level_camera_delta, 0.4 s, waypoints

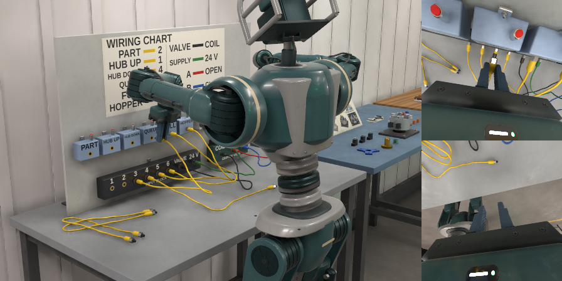R 219 445 1960, 19 97 -17, 67 0 74, 28. L -175 507 1932, -18 97 17, 67 -1 74, 12. Base. Camera 723, 0 26 97, 100 1 0

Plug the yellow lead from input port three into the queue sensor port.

R500500500 L500501500500501500488 B500500500
